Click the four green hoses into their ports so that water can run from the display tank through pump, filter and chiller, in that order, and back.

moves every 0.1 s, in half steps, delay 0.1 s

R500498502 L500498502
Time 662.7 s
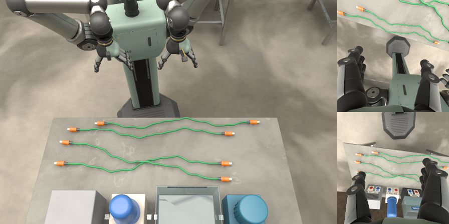C559 R438715435500600500598500519126t500425645i523574647m500574647r477574647e364649458 L508706430499600500402499481126t500576645i523426647m500426647r477426647e549644494

R500496502 L500496502
R500488504e500488498 L500488504e500488498
R500476504e500476498 L500476504e502476498
R500466504e500466498 L500466504e502466496
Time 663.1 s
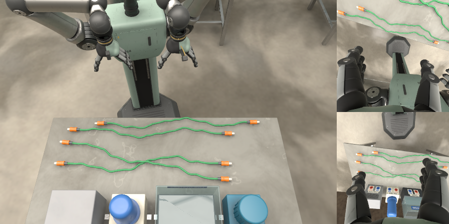C559 R438713435500600500598500519126t500425645i523574647m500574647r477574647e364646458 L508703431499600500402499481126t500576645i523426647m500426647r477426647e549641494

R500456502e502460500 L500456502e496460498
R500446502e504454504 L500446502e490454502
R500450502e504456504 L500450502e492454502
R500456502e502458500 L498456502e498458498
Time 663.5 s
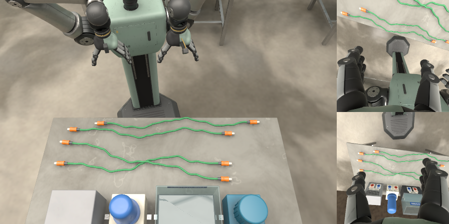C559 R438702435500600500598500519126t500425645i523574647m500574647r477574647e364637459 L508693431499600500402499481126t500576645i523426647m500426647r477426647e548632495

R500458502e502458498 L498458502e500458496
R500458502e500460498 L500458502e500458498
R500458502e500458498 L500456502e500458498
R500456504e500458498 L500456504e500458498
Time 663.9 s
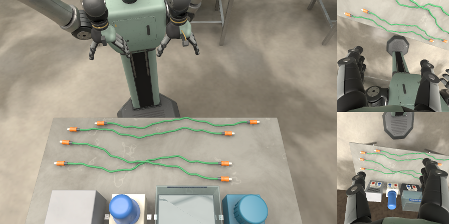C559 R438693435500600500598500519126t500425645i523574647m500574647r477574647e365628459 L508684430499600500402499481126t500576645i523426647m500426647r477426647e547623494

R498456504e502458498 L500456504e500458498
R500456502e502458498 L500456504e498458498
R500458502e502458498 L500458502e498458498
R500460502e500458498 L500458502e500458498
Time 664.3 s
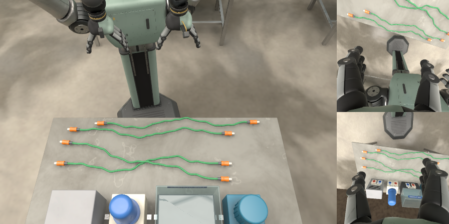C559 R438684435500600500598500519126t500425645i523574647m500574647r477574647e365618459 L508675431499600500402499481126t500576645i523426647m500426647r477426647e547614495

R500458504e500458498 L500458502e500458498
R500458504e500458498 L500458504e500460498
R500456504e502458498 L500458504e500460498
R500458502e502458498 L500458504e500460498
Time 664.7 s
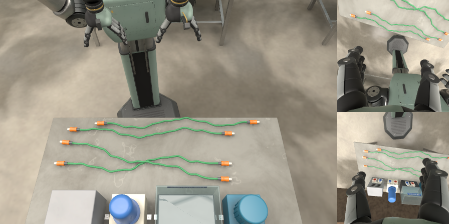C559 R438675435500600500598500519126t500425645i523574647m500574647r477574647e364609459 L508666431499600500402499481126t500576645i523426647m500426647r477426647e548604495

R500460502e500460498 L500460502e500460496
R500468502e498462494 L500466502e506464494
R500480504e496472492 L498478502e510474492
R500490504e498486494
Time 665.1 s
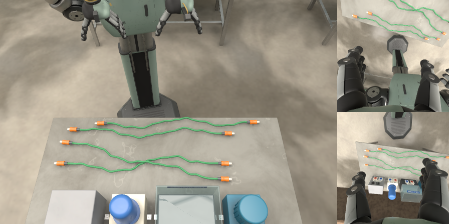C559 R438668435500600500598500518126t500425645i523574647m500574647r477574647e364602458 L508659430499600500402499481126t500576645i523426647m500426647r477426647e549597494

hold
hold
hold
hold
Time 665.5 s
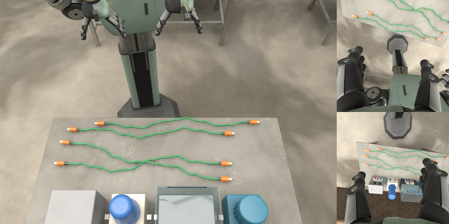C559 R438668435500600500598500519126t500425645i523574647m500574647r477574647e364601458 L508659430499600500402499481126t500576645i523426647m500426647r477426647e549596494

hold
B504504498
B510512494
L504500500 B519521489
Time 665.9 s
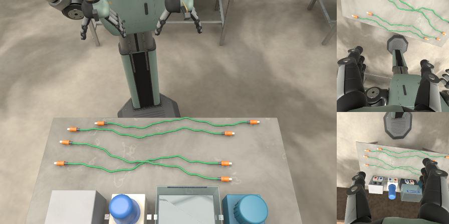C559 R438668434501600500598499518126t500425645i523574647m500574647r477574647e366601457 L508658429500600499402499482126t500576645i523426647m500426647r477426647e551596491

B526529485
B533535482
R510500494 B538541479
B542545476
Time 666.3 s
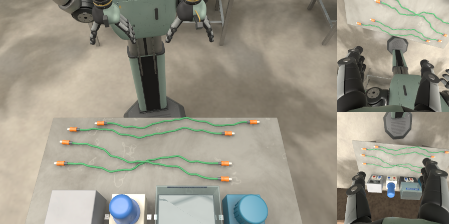C559 R452668424500600500599500513126t500425645i523574647m500574647r477574647e380601451 L522659415499600500401499487126t500576645i523426647m500426647r477426647e567597476

B544548474
B545548474
B543546475
B540543477
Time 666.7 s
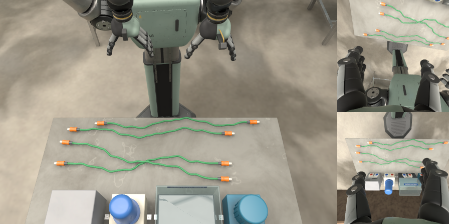C559 R468668408500600500600500505126t500425645i523574647m500574647r477574647e398601442 L537659395499600500400499495126t500576645i523426647m500426647r477426647e587596452

B536539480
B531534482
B524527486
B517519490
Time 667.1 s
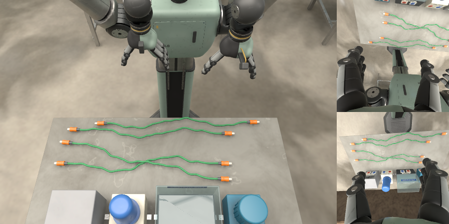C559 R480668396500600500600500499126t500425645i523574647m500574647r477574647e411601434 L548659379499600500400499500126t500576645i523426647m500426647r477426647e600596434

B509510495
hold
hold
hold
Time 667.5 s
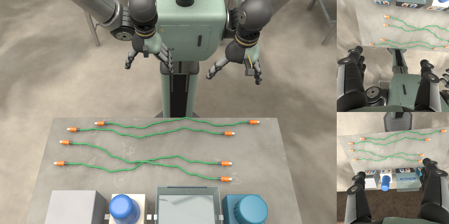C559 R481668395500600500600500498126t500425645i523574647m500574647r477574647e413601433 L549659377499600500400499501126t500576645i523426647m500426647r477426647e602596431

hold
hold
hold
hold
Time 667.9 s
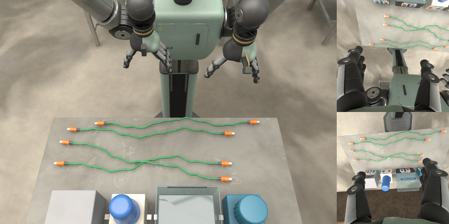C559 R481668395500600500600500498126t500425645i523574647m500574647r477574647e414601432 L549659377499600500400499501126t500576645i523426647m500426647r477426647e602596431

hold
hold
hold
Li500498499r500498499
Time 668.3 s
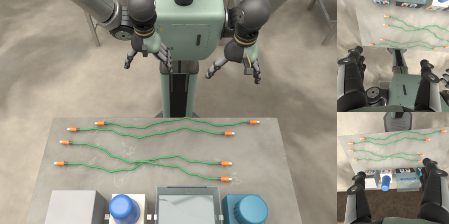C559 R481668395500600500600500498126t500425645i523574647m500574647r477574647e414601433 L549659377499600500400499501126t500576645i523426647m500426647r477426647e602596431

Li500491496r500491496
Li500483491r500483491
Li500481489r500481489
Li500481487r500481487
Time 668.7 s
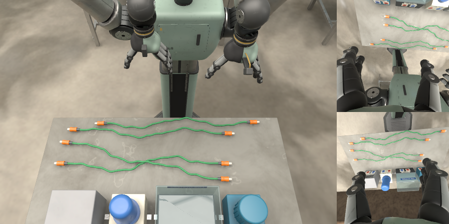C559 R481668395500600500600500498126t500425645i523574647m500574647r477574647e414601432 L549659377499600500400499501126t500576645i523411639m500426647r477411639e602596431

Li500486490r500486490
Li500492494r500492494
hold
Li500499499r500499499
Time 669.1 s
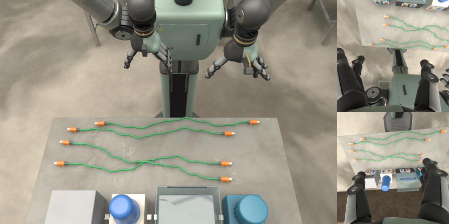C559 R481668395500600500600500498126t500425645i523574647m500574647r477574647e414601433 L549659377499600500400499501126t500576645i523398630m500426647r477398630e602596431

Ri500502499r500502499
Ri500510496r500510496
Ri500517491r500517491
Ri500515492r500515492
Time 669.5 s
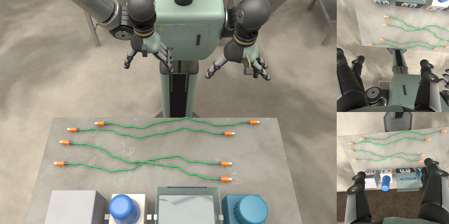C559 R481668395500600500600500498126t500425645i523582643m500574647r477582643e414601433 L549659377499600500400499501126t500576645i523397629m500426647r477397629e602596431

Ri500516490r500516490
Ri500515489r500515489
hold
hold
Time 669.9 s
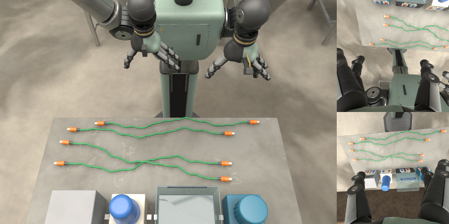C559 R481668395500600500600500498126t500424645i523600632m500574647r477600632e414601433 L549659377499600500400499501126t500576645i523397629m500426647r477397629e602596431

Ri500503497r500503497
R492508500500498500500t500504500m500497500 L500508500498498500500t500497500m500504500
R478522493502492500500t500507500m500493500 L502524498496492500500t500493500m500507500e512506499
R463540486504486500500t500510500m500491500 L502544494494486500500t500490500m500510500e520512493
R447558480506480500500t500510500m500490500 L502562490492480500500t500489500m500510500e529520477
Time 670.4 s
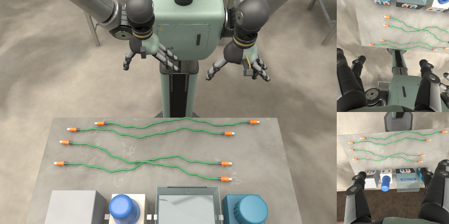C559 R478671394500600501600500502121t500430645i523600632m500568647r477600632e410604431 L549662376499600498400499497121t500571645i523397629m500432647r477397629e605598430

R437568477508476500500t500509500m500490500 L503574484492476498500t500491500m500510500
R433572475508476500500t500508499m500489499 L503582482490472498500t500492500m500510500
R431574475508476500500t500506499m500489499 L503586484488472497500t500494500m500511500
R433574479508474500500t500506500m500489500e471534483 L503584486488472497500t500494499m500511500
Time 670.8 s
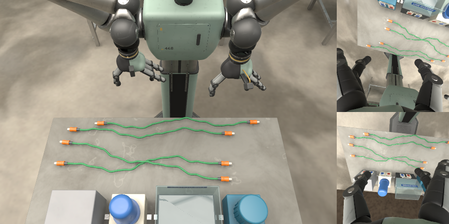C559 R464686388500600508598499520097t500440645i523600632m500555647r477600632e401612426 L550679372502600492402500478098t500560646i523397629m500444647r477397629e611604421

R433574481508474502500t500507500m500490500 L503584486490472496500t500494499m500511500
R431574483506474502500t500508500m500489500 L505586486490472496500t500493499m500511500
R431576483506474504500t500509500m500489500 L505586486490472496500t500492500m500511500
R431576483506474504500t500509500m500488500e485530479 L503586484490472496500t500491500m500512500
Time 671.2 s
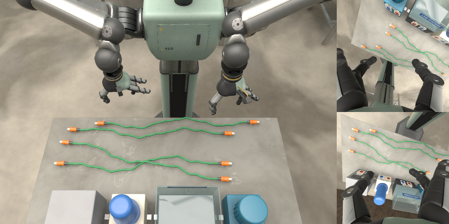C559 R451701384498599513593498536080t500446645i523600632m500544646r477600632e396618424 L551696368507599486408501460080t500554645i523397629m500456647r477397629e610608413

R433574483506474504500t500509500m500488500 L503586482490472494500t500491500m500512500
R433576485506474504500t500509500m500489500 L505586484490470494500t500491500m500511500
R433576487506474504500t500508500m500495500 L505584484490472494500t500491500m500505500
R432576491506474504500t500509500m500496500 L505586484492472492500t500491500m500504500
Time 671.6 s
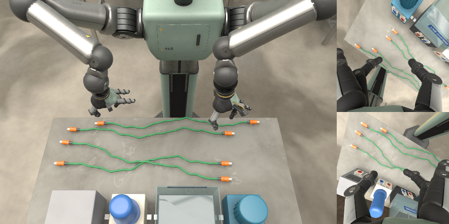C559 R434720380491598518583497556055t500457645i523600632m500529647r477600632e391628418 L551717363516597482421502439055t500544645i523397629m500471647r477397629e601616398

R432574493506474506500t500510500e493528480 L503586484492472492500t500490500
R432576495506474506500t500511500m500498500 L503586484492472492500t500489500
R434574497506474506500t500504499i500503498m500493499r500502498e487540479 L505584482492472492500t500496499i500501501m500507498r500501501e442550445
R434576501506472506500t500514496i500500499m500477492r500500499e479556481 L507586482492472492500t500487496i500505504m500523492r500505504e440556449
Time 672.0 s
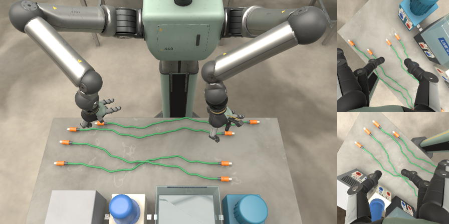C559 R418737378484597521571496571042t500467645i523600632m500527646r477600632e389636415 L552736359527595482436503423042t500533645i523397629m500473647r477397629e588626385

R432576505504472506500t500503499i500502498m500501500r500503497e477562487 L505586482494472492500t500498500i500501500m500499500r500501500e442564451
R432576509504474508500t500504500m500501501e476560493 L503586484494472492500t500498500i500499499m500498501r500499499e444570455
R433576513504474508500t500499502m500512504r500504496e478558497 L505586484494472490500t500500502m500488504
R435574517504474508500r500504496e478562501 L505586482496474490500t500499501
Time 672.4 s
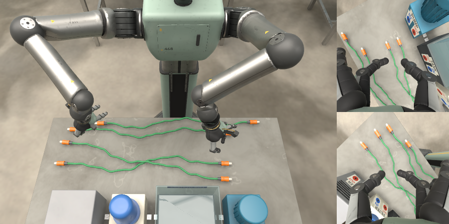C559 R403754379475595521555496583030t500473644i523602629m500520645r477598633e383649414 L553756355537592485454504411032t500529644i523398630m500479645r477398630e576640375

R435574519504474508500e476560509 L505584480496474490500
R435574523504474508500m500502500r500504496e479554511 L505584480496472490500m500498500
R435576525502474508500e481552515 L505584480496474490500
R437574523502474508500e483552515 L505582478496476490500
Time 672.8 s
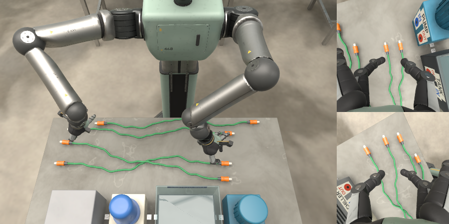C559 R388771383466592519538495593036t500472645i523602629m500526647r477598633e378661417 L554775350547588492474505404036t500528645i523397629m500474647r477397629e565658370

R439574521502474510500e485558515 L507580478496478490500
R441574519501476512500r500504496e487562513 L509576474498482490500
R445574520503480514500 L509570472498486490500
R451572518503482518500e504564492 L507558472498490490500e459588512
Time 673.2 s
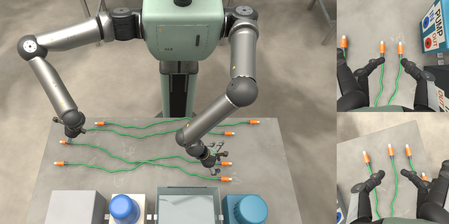C559 R374788388456589514521495598036t500472645i523602629m500526647r477597634e376673419 L555792344555584499490506401036t500528645i523397629m500474647r477397629e555677370

R465564512501486520500e506568490 L507546476498494492500e471582513
R479548511501492518500r500504496e513554483 L507528482498498494500e483556513
R492528504499496514500e515536479 L506516490498500496500e486538509
R498514504500498508500e513524485 L506508494
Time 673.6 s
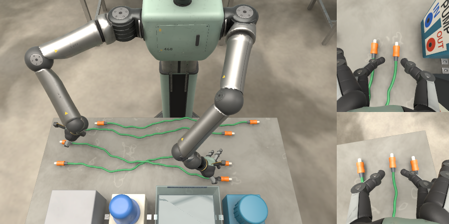C559 R366801390444582512512494599036t500472645i523602629m500526647r477597634e378684416 L556801339559580501494506400036t500528645i523397629m500474647r477397629e551690372

R500506504500500504500e506514492 L504504498
Rr500504497e504506494 L502500500
R502500502500500502500 L502500502500500498500
hold
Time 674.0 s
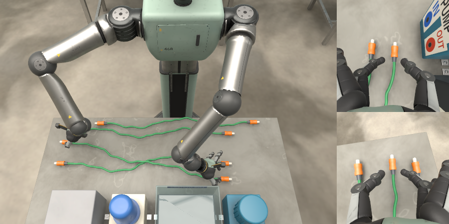C559 R365802390441580512512495599036t500472645i523602629m500526647r477598633e378686416 L557802339560580501494505400036t500528645i523397629m500474647r477397629e550691373

Rr500504496
hold
R502496502r500504497
Rr500502498
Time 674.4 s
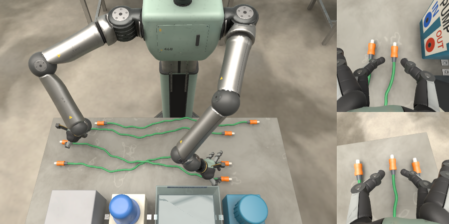C559 R365802390441580512512495599036t500472645i523602629m500526647r477600632e378686415 L557802339561580501494506400036t500528645i523397629m500474647r477397629e549691373

Rr500504497
R504496502r500502498 L504498504
R504494504r500501499
hold
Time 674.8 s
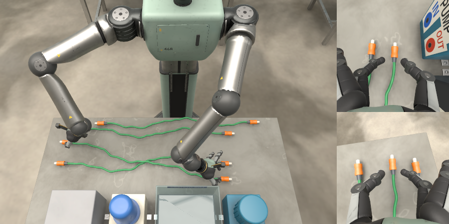C559 R366802390441580512512495599036t500472645i523602629m500526647r477602630e378686415 L557802339561579501495506400036t500528645i523397629m500474647r477397629e550691373

Rr500502498
hold
R500500500 L504498502
R492514504 L514514501
R482534507500498500500e504524502 L524532499500498500500
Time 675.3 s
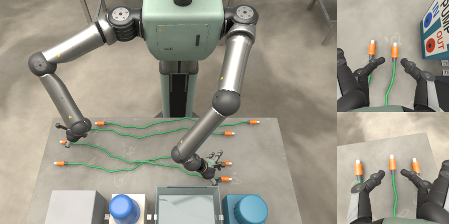C559 R365803390441580511512495599036t500472645i523602629m500526647r477601631e378687415 L558803339561580501495505400036t500528645i523397629m500474647r477397629e550692373

R478548507e504538508 L526548499e507558514
R480554505500498502500t500502500m500499500r500502498e506544508 L520554499498498502500t500498500m500502500e509572518
R490548506t500506500m500495500 L514550501t500495500m500505500e499568524
R498536504t500509500m500492500 L508536500t500492500m500508500e489554524
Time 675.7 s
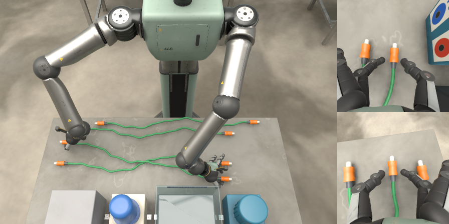C559 R361813391440579511511494599035t500473645i523602629m500525647r477600631e379693417 L562813338560580502496505400034t500527645i523397629m500475647r477397629e552702375

R502520500t500506500m500489500 L502520504t500489500m500510500
Rt500506500m500495500 L502506504500500500500t500496499i500501501m500505498r500501501
Rm500499500 Lt500492498i500505504m500511496r500505504
R502496502t500506498i500499501m500493497r500501499 L502496504t500489495i500506505m500518492r500506505
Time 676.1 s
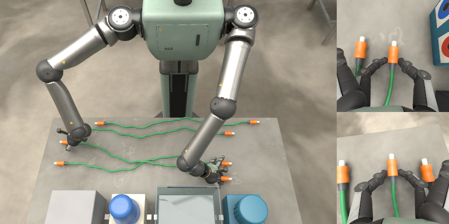C559 R360817391440579511511494599021t500480646i523602629m500519647r477600631e381696415 L562817338560580502496505400020t500520645i523399630m500482646r477399630e550709378

R506474502498500498500t500510496i500494505m500485494r500498501 L500474502500500502500t500488495i500506505m500519493r500506505
R510448500498500494500t500513494m500479491r500495504 L496448502500500506500t500488495i500506505r500506505
R510442500t500510496i500494505m500483493r500494505 L496442502500500506500i500506505r500506505
R508452502500500496500t500507498i500494505m500488496r500495504 L498452504500500504500i500507505r500507505e519452483
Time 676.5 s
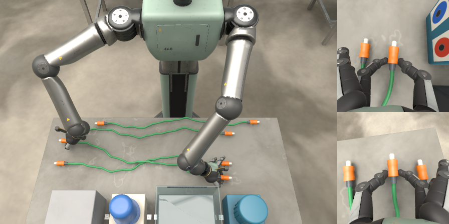C559 R362809391442581510511495599018t500482645i523597634m500518646r477593637e377691420 L561809338558581502496505400018t500519644i523406636m500483646r477406636e557700373

R504470502t500508497i500493505m500486495r500497502 L498472504i500507504r500507504
R502488502t500509497i500493505m500484495r500497502 L500488502
Rt500511496i500494504m500482493 Li500506503r500506503
Rt500512495i500494504m500481492r500498501 Li500507504r500507504
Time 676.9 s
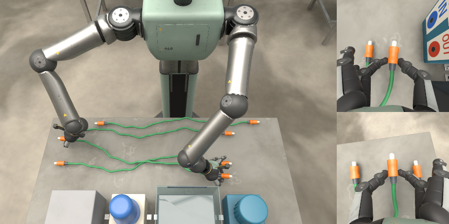C559 R362806391443582511511494599019t500481645i523589640m500518646r477590639e376689422 L561805338558582502496505400018t500519644i523414641m500483646r477414641e557696372

Rt500513495m500480492r500497502
Rr500497502 L502498504500500502500i500506503r500506503
R504488502498498498500t500520491i500501499m500469484r500499501 L501492512t500481492i500502501m500529486r500502501
R504466502498494496500t500531483m500455470r500501499 L501478526500500504500t500470484i500500499m500543472r500500499
